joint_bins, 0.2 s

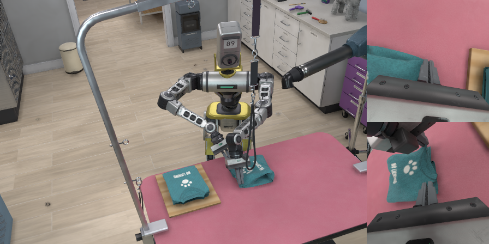R joints 99 22 -113 95 -126 30 84, 557 40 933, 56 52 -64, 40 -85 -35, 3. L joints 91 0 -97 34 -110 71 60, 693 90 935, 47 17 -87, 35 -94 0, 2. Torso joints 374. Base. Camera 1981 96 2189, -81 -16 -57, -14 99 -8

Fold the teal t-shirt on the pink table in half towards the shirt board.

127 128 128 127 127 128 128 0 127 127 128 127 128 127 128 1 128 128 128 128
